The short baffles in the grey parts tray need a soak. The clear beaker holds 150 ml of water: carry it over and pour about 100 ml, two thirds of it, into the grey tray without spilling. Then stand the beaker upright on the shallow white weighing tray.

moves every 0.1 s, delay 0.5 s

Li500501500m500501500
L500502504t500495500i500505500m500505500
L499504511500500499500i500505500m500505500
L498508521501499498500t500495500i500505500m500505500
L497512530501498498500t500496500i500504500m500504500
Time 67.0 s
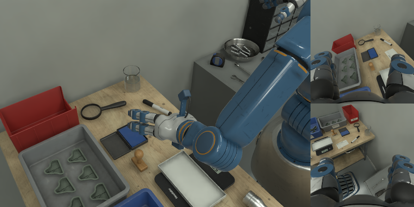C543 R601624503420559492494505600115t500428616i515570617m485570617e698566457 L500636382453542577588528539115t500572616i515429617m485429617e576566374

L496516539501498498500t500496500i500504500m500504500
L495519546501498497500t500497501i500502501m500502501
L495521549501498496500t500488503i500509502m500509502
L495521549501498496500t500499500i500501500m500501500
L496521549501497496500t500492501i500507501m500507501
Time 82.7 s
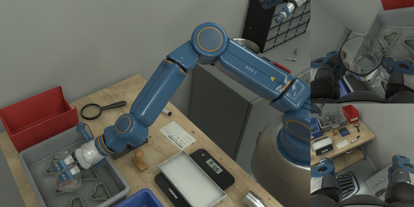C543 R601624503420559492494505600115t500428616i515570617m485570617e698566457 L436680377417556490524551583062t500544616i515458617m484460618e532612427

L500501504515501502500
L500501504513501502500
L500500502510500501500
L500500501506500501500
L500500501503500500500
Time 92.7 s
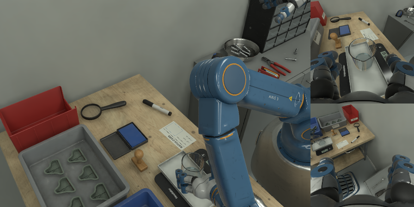C543 R601624503420559492494505600115t500428616i515570617m485570617e698566457 L530686375470547583594500534097t500561616i515441618m484441618e532599375

hold
hold
hold
hold
hold
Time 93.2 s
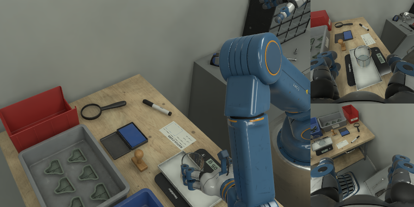C543 R601624503420559492494505600115t500428616i515570617m485570617e698566457 L532671369470547583594500534099t500562616i515440618m484440618e544586373

hold
hold
hold
hold
hold
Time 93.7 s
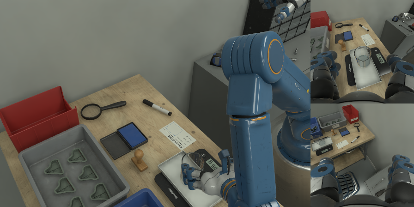C543 R601624503420559492494505600115t500428616i515570617m485570617e698566457 L532670369470547583594500534099t500562616i515440618m484440618e544585373

hold
hold
hold
hold
hold
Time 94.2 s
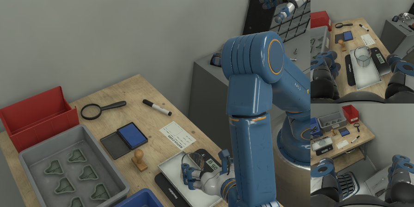C543 R601624503420559492494505600115t500428616i515570617m485570617e698566457 L532670369470547583594500534099t500562616i515440618m484440618e544585373

hold
hold
hold
hold
hold
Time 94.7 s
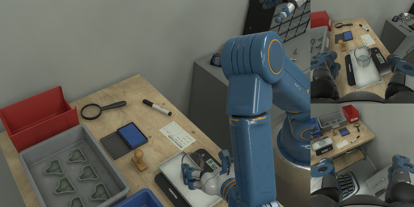C543 R601624503420559492494505600115t500428616i515570617m485570617e698566457 L532670369470547583594500534099t500562616i515440618m484440618e544585373

hold
hold
hold
hold
hold
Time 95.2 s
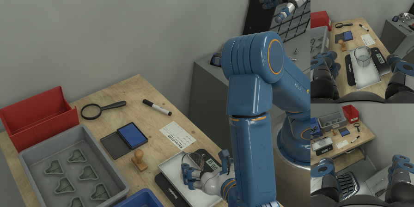C543 R601624503420559492494505600115t500428616i515570617m485570617e698566457 L532670369470547583594500534099t500562616i515440618m484440618e544585373

hold
hold
hold
hold
hold
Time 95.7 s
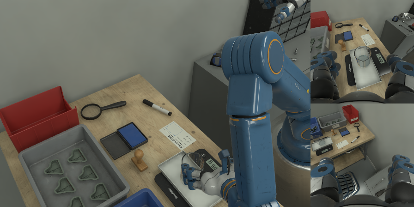C543 R601624503420559492494505600115t500428616i515570617m485570617e698566457 L532670369470547583594500534099t500562616i515440618m484440618e544585373

hold
hold
hold
hold
hold
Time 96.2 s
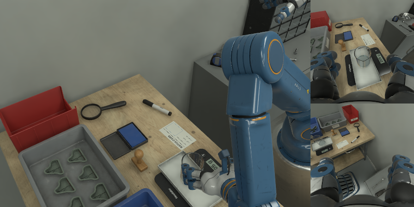C543 R601624503420559492494505600115t500428616i515570617m485570617e698566457 L532670369470547583594500534099t500562616i515440618m484440618e544585373

done
